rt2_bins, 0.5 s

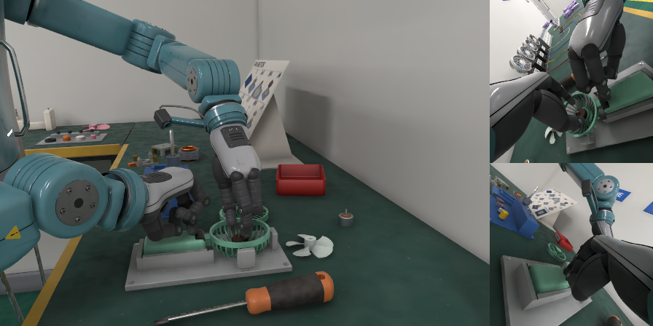R 382 -35 49, 35 37 -86, 60 62 51, 0, tips 21 44 80, 17 49 125, 6 44 74. L 449 -31 51, 1 -3 -100, -27 96 -3, 17, tips 15 -24 125, 16 -69 125, 7 -43 74. Base. Camera 375 -543 278, 16 95 -26, 98 -17 -3

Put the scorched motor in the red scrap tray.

0 128 128 128 128 128 128 255 128 128 128 128 128 128 128 128 128 128 128 115 128 128 128 211 128 128 128 128 128 128 128 128 128 128 128 128
